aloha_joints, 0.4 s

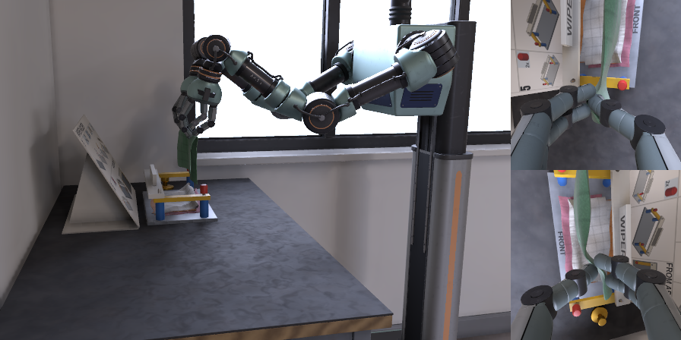R joints 55 -13 71 1 -112 8, 672 -91 244, 24 19 -95, 97 2 25, 1, tips 0 -7 145, 12 6 147, -12 18 144. L joints 55 -15 72 -2 -111 10, 670 80 245, 24 -17 -95, -97 -2 -25, 0, tips 0 1 143, 12 -8 146, -12 -13 145. Torso joints 706. Base. Camera 803 1506 426, -20 -96 -19, -98 20 1
[0.964, -0.261, 1.249, -0.028, -1.945, 0.177, 0.00, 0.000, 0.001, 0.143, 0.012, -0.008, 0.146, -0.012, -0.013, 0.145, 0.968, -0.234, 1.243, 0.009, -1.947, 0.138, 0.01, 0.000, -0.007, 0.145, 0.012, 0.006, 0.147, -0.012, 0.018, 0.144, 0.706, 0.000, 0.000, 0.000]

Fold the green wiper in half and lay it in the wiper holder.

[0.964, -0.258, 1.248, -0.023, -1.945, 0.176, 0.00, 0.000, -0.005, 0.140, 0.012, 0.001, 0.142, -0.012, -0.011, 0.144, 0.970, -0.237, 1.239, 0.006, -1.945, 0.138, 0.00, 0.000, 0.003, 0.140, 0.012, -0.005, 0.143, -0.012, 0.018, 0.145, 0.706, -0.017, -0.058, -0.002]
